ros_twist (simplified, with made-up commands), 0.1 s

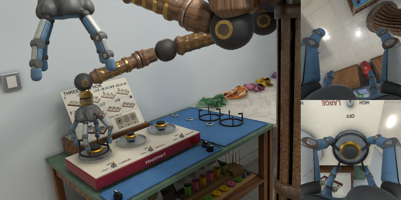R 772 180 149, 0 0 -100, 91 42 0, 139, tips 0 -80 179, 79 -1 179, 0 78 179, -79 -1 179. L 359 626 580, 0 0 -100, 0 -100 0, 195, tips 0 110 179, 110 0 179, 0 -110 179, -110 0 179. Base. Camera -171 1145 661, 51 -82 -25, -86 -51 -10

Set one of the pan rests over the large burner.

right_twist: {linear: {x: -0.007, y: 0.000, z: -0.011}, angular: {x: 0.00, y: 0.00, z: 0.00}}
right_gripper: {position: 0.124}
right_thumb: {thumb_x: 0.000, thumb_y: 0.000, thumb_z: 0.000}
right_index: {index_x: 0.000, index_y: 0.000, index_z: 0.000}
right_middle: {middle_x: 0.000, middle_y: 0.000, middle_z: 0.000}
right_ring: {ring_x: 0.000, ring_y: 0.000, ring_z: 0.000}
left_twist: {linear: {x: 0.000, y: 0.000, z: 0.000}, angular: {x: 0.00, y: 0.00, z: 0.00}}
left_gripper: {position: 0.195}
left_thumb: {thumb_x: 0.000, thumb_y: 0.000, thumb_z: 0.000}
left_index: {index_x: 0.000, index_y: 0.000, index_z: 0.000}
left_middle: {middle_x: 0.000, middle_y: 0.000, middle_z: 0.000}
left_ring: {ring_x: 0.000, ring_y: 0.000, ring_z: 0.000}
cmd_vel: {linear: {x: 0.000, y: 0.000}, angular: {z: 0.00}}
